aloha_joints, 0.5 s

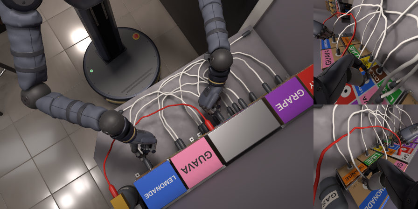R joints 31 34 -27 102 37 -77 -78, 609 -262 187, 65 -44 -62, 10 86 -50, 0, tips 14 40 123, 18 52 124, 6 44 64, -10 41 58, -21 40 52. L joints 39 16 -41 80 45 -57 -84, 653 57 129, 72 9 -69, 13 96 26, 0, tips 16 -39 123, 16 -57 125, 6 -44 65, -10 -41 57, -21 -41 52. Torso joints 841. Camera 638 -229 1117, -15 13 -98, 64 76 0
[0.685, 0.287, -0.720, 1.400, 0.778, -1.001, -1.463, 0.00, 0.016, -0.039, 0.123, 0.016, -0.057, 0.125, 0.006, -0.044, 0.065, -0.010, -0.041, 0.057, -0.021, -0.041, 0.052, 0.544, 0.594, -0.470, 1.774, 0.638, -1.338, -1.357, 0.00, 0.014, 0.040, 0.123, 0.018, 0.052, 0.124, 0.006, 0.044, 0.064, -0.010, 0.041, 0.058, -0.021, 0.040, 0.052, 0.841]

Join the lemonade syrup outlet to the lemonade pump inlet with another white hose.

[0.738, 0.259, -0.718, 1.310, 0.808, -0.987, -1.506, 0.00, 0.022, -0.079, 0.099, 0.025, -0.015, 0.097, 0.006, -0.044, 0.063, -0.010, -0.043, 0.056, -0.021, -0.042, 0.051, 0.624, 0.557, -0.484, 1.624, 0.655, -1.291, -1.428, 0.00, 0.022, 0.080, 0.098, 0.025, 0.014, 0.097, 0.006, 0.045, 0.063, -0.011, 0.042, 0.056, -0.021, 0.041, 0.051, 0.841]
